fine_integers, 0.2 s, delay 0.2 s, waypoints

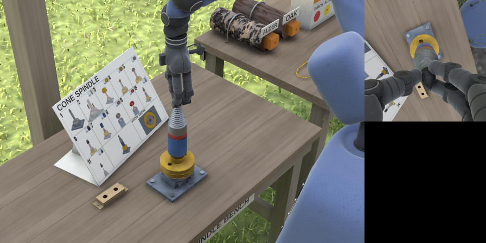R 658 -96 332, -3 1 -100, -90 43 3, 8, tips 0 -15 175, 15 14 177, -15 17 177. Base. Camera -255 856 1297, 53 -57 -62, -73 -69 1
65755,-9632,33163,16591,-26417,-364,814,0,-1529,17546,1517,1399,17710,-1517,1672,17744,0,0,0

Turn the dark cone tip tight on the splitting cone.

65747,-9914,33163,6008,-30730,-360,0,0,-24,16881,1517,313,17314,-1517,181,17147,3,6,9
